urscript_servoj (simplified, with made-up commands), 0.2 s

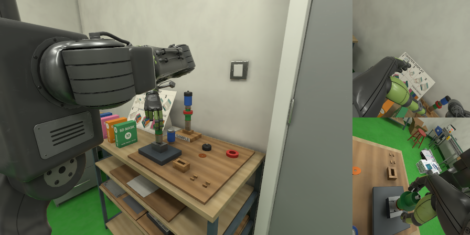R joints 96 5 -111 62 -62 110 21, 463 -77 963, 1 -1 -100, -83 -56 0, 57, tips 15 11 124, 24 83 126, 6 83 125, -10 40 61, -22 40 55. L joints 10 47 34 135 69 -71 86, 429 300 1219, 53 -81 -25, -84 -54 -3, 96, tips 15 12 123, 21 -106 124, 4 -106 125, -13 -107 122, -28 -104 102. Torso joints 445. Base. Camera -175 -440 1213, 88 38 -29, 39 -92 -1
right: servoj([1.6792, 0.0808, -1.9404, 1.0864, -1.0844, 1.9154, 0.3704])
right: rq_move(105)
right: set_thumb([0.015, 0.011, 0.124])
right: set_index([0.024, 0.083, 0.126])
right: set_middle([0.006, 0.083, 0.125])
right: set_ring([-0.010, 0.040, 0.061])
right: set_little([-0.022, 0.040, 0.055])
left: servoj([0.1772, 0.8237, 0.5931, 2.3585, 1.2099, -1.2318, 1.4942])
left: rq_move(0)
left: set_thumb([0.015, 0.012, 0.123])
left: set_index([0.021, -0.106, 0.124])
left: set_middle([0.004, -0.106, 0.125])
left: set_ring([-0.013, -0.107, 0.122])
left: set_little([-0.028, -0.104, 0.102])
set_torso([0.445])
set_base([0.000, 0.000, 0.0000])

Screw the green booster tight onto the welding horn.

right: servoj([1.6918, 0.0788, -1.9468, 1.1323, -1.1375, 1.9134, 0.2791])
right: rq_move(104)
right: set_thumb([0.015, 0.010, 0.124])
right: set_ring([-0.010, 0.040, 0.063])
right: set_little([-0.021, 0.039, 0.059])
set_base([0.000, 0.000, -0.0001])
